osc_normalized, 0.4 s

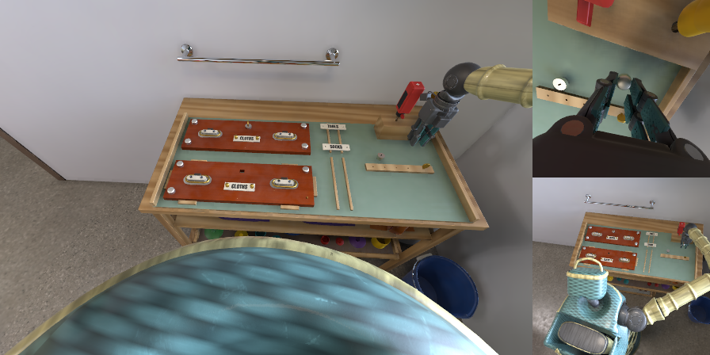R 823 -386 86, 0 0 -100, 17 -99 0, 23. Base. Camera 120 15 696, 55 13 -82, 22 -97 0

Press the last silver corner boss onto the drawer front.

[-0.419, 0.469, 0.044, 0.000, 0.000, 0.000, 0.99, 0.000, 0.000, 0.000]
